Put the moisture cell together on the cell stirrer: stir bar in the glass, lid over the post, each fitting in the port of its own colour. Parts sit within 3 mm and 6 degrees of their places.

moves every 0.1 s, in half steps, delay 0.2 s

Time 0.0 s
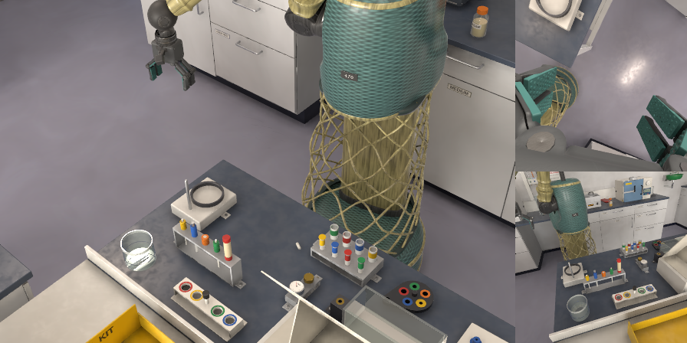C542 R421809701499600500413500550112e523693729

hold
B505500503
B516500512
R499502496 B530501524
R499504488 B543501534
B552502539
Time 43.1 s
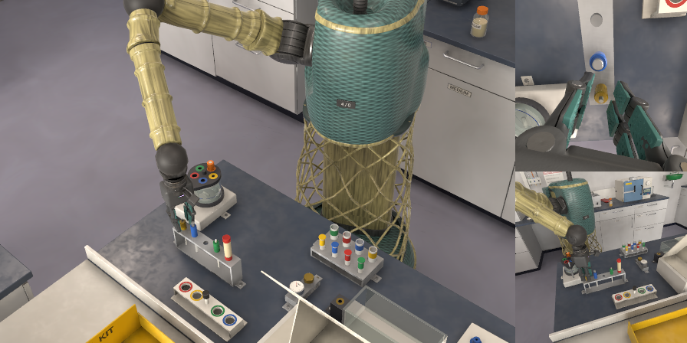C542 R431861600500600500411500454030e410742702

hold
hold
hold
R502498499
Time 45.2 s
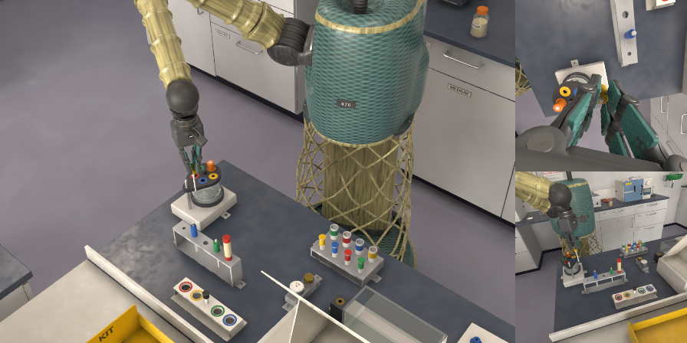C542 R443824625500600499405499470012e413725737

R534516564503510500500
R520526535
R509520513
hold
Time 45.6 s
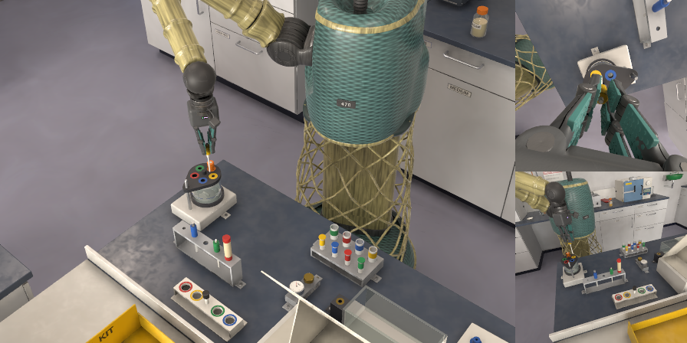C542 R451825641499600499402499479012e413725747

hold
hold
R501512502
R500524500
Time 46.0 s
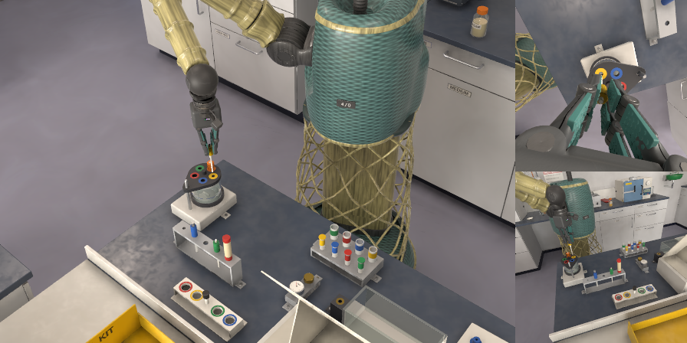C542 R452828643500600500402500479012e413725747

R500528500
R502528499
R503538500e490514485
R500548500e486516480
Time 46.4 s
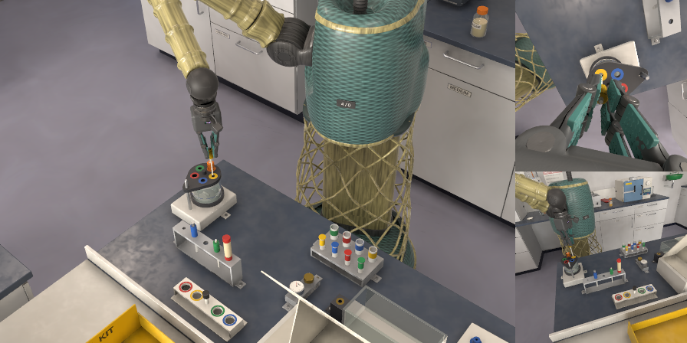C542 R451832643500600500402500479012e412725745

R500552500
R500550500499500498500
R503538500
R503524498
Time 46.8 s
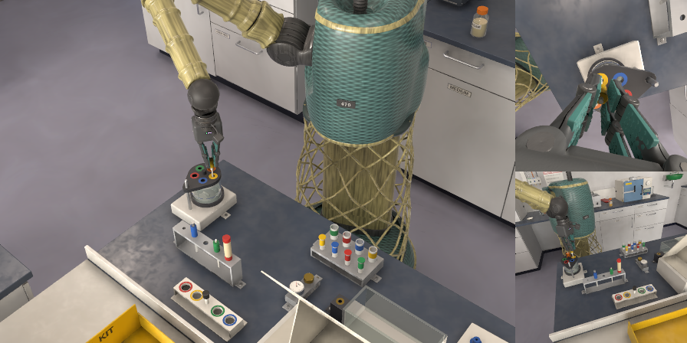C542 R451842643500600500402500479012e411728741

R503520498
R503518498
R502510499e497506492
Re497506500
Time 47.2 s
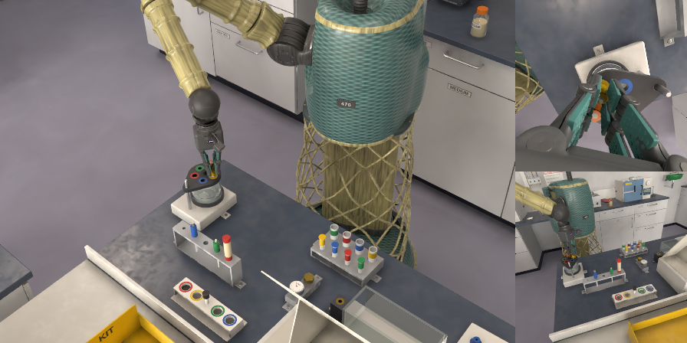C542 R452849643500600500402500479012e410729737

hold
hold
R500502500500500500510
R500500500500500500508
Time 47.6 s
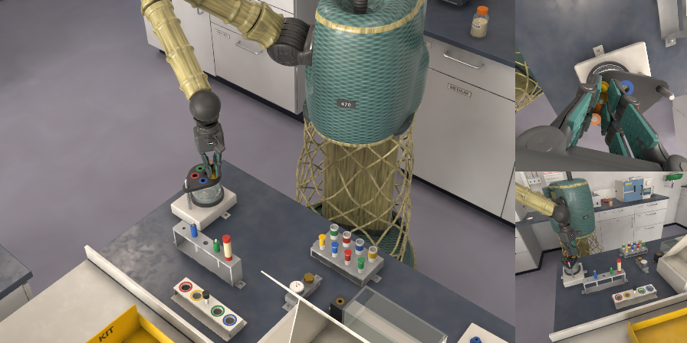C542 R452849642500600500402500479012e410729736

hold
hold
hold
hold
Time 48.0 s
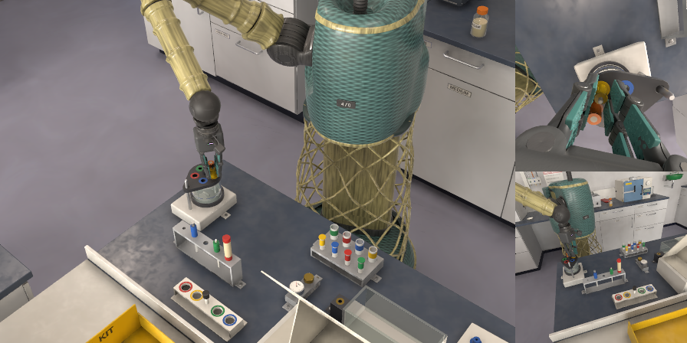C542 R452850642500600500402500479020e410730736

hold
R502476499
R502452496500500500510
R503446476500496500500e508488501
R507456451500488500500e509492471
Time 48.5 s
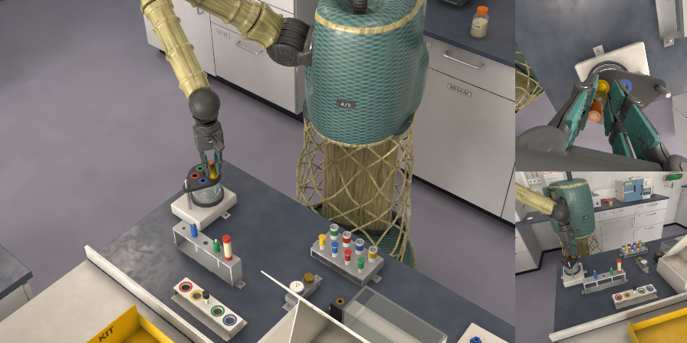C542 R452845642500600500402500479021e411728739

R505478420501478502500e510496434
R505498401501472502500e510504407
R508510394500470500500e511510399
R508514394499468498500e513516400
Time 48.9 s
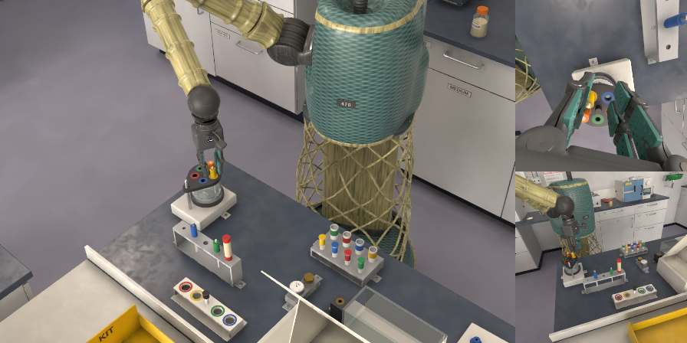C542 R452839629500600500405500467030e412727732

R508516394499466498500e515522404
R508518394497468500500e516526405
R507518392497468500500e517528407
R506516395497468500500e518532411
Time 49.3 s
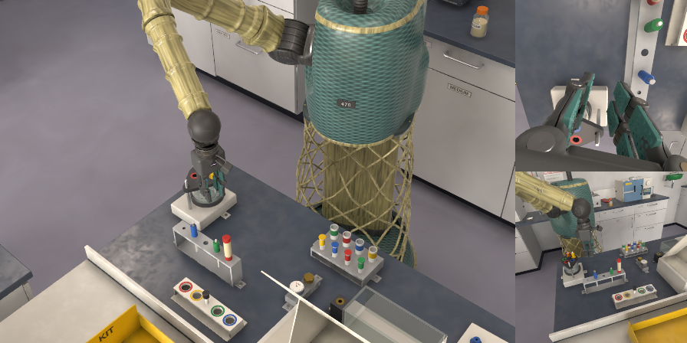C542 R454842603500600501418501443030e417731704

R506522402498472501500e520536417
R506530412498478501500
R504534436497486500500
R502532464497494500500
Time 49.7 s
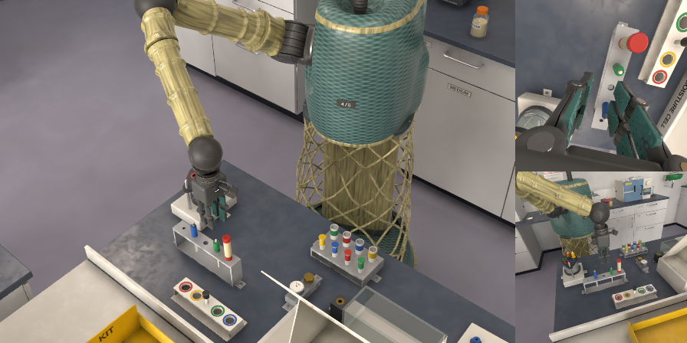C542 R456846584500600501430501429030e420737689

R499520488
hold
hold
hold
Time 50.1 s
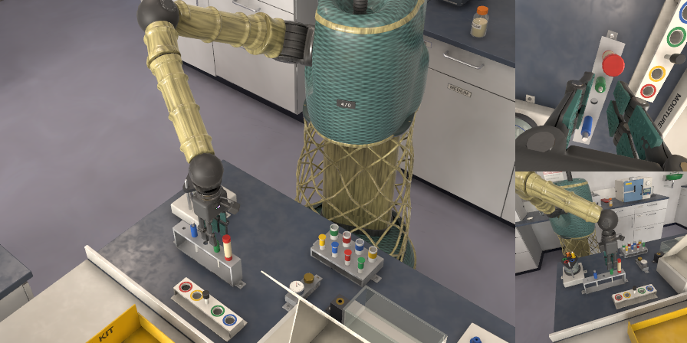C542 R456851577500600500433500426030e423741680

R501514502
R501530502
R501536502
R500532500
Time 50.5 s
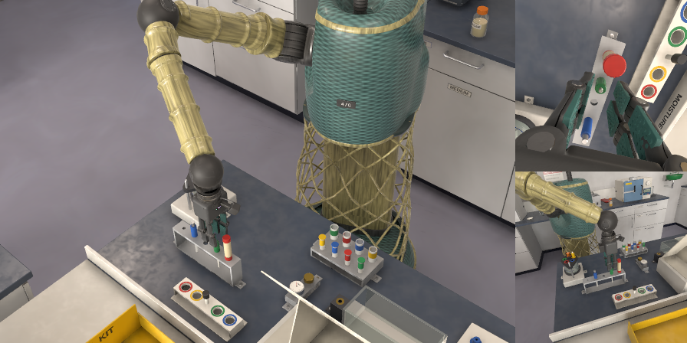C542 R456854578500600500433500426030e423742680

R500524500e495514493
R502518499e494512495
hold
hold
